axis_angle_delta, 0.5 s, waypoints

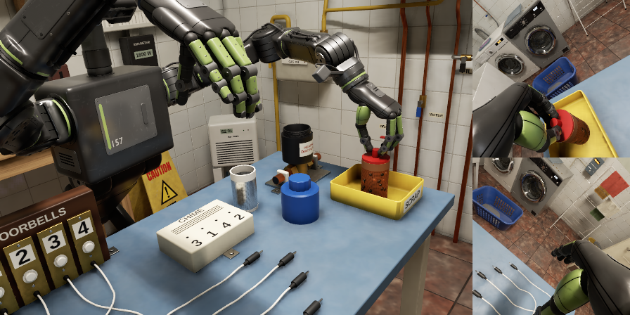R 578 -202 322, 0 0 -100, 100 0 0, 96, tips 15 -12 123, 21 106 124, 4 106 125, -13 107 122, -28 104 102. L 658 203 123, -1 0 -100, -100 1 1, 10, tips 15 -33 123, 21 -59 125, 4 -58 124, -13 -55 122, -28 -57 109. Base. Camera 888 -551 430, -59 72 -38, 80 60 -9

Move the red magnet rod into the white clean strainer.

right position: 0.0 0.1 0.0
left position: 0.0 0.0 2.1; gripper: 0.0; thumb: 0.1 -1.1 -0.3; index: 0.0 0.9 -0.2; middle: 0.0 0.4 0.0; ring: 0.0 0.2 0.0; little: 0.1 0.2 0.0
base: 0.0 0.0 0.0
